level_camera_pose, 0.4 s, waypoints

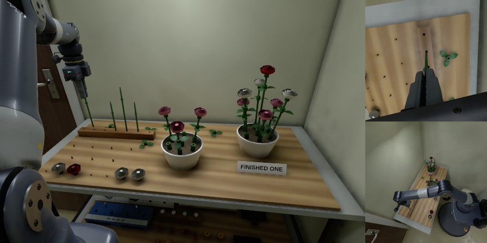R -404 274 752, 0 100 0, -1 0 100, 5. Base. Camera 477, -2 48 88, 100 4 0
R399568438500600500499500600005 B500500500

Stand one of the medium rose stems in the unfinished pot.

R412553434500600500499500600000
